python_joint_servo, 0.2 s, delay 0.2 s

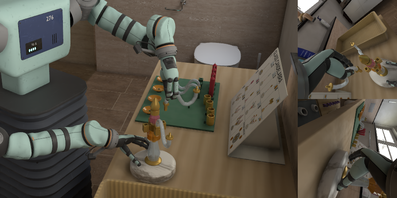R joints 40 29 -68 94 4 -27 -4, 469 35 36, 80 14 -59, -11 99 8, 79, tips 3 -6 103, 13 87 104, 3 85 105. L joints 58 31 -30 101 83 -110 54, 528 77 266, 0 5 -100, -82 58 3, 6, tips 13 -29 104, 20 -47 106, 5 -48 105. Torso joints 290. Base. Camera 1036 -834 818, -47 74 -48, 84 55 2
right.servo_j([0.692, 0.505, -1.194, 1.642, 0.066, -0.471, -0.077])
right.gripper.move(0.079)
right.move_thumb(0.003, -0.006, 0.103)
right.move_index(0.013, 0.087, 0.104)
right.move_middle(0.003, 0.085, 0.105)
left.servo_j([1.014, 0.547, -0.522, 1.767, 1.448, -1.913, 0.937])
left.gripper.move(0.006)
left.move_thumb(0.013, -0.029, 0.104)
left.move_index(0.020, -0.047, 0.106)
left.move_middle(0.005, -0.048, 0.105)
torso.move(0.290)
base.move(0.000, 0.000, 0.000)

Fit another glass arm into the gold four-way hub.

right.servo_j([0.694, 0.502, -1.201, 1.622, 0.068, -0.459, -0.078])
right.gripper.move(0.078)
right.move_thumb(0.013, -0.006, 0.105)
right.move_index(0.018, 0.085, 0.105)
right.move_middle(0.003, 0.084, 0.105)
left.servo_j([0.992, 0.510, -0.539, 1.737, 1.398, -1.850, 0.841])
left.gripper.move(0.000)
left.move_thumb(0.014, -0.040, 0.100)
left.move_index(0.019, -0.041, 0.104)
left.move_middle(0.005, -0.044, 0.103)
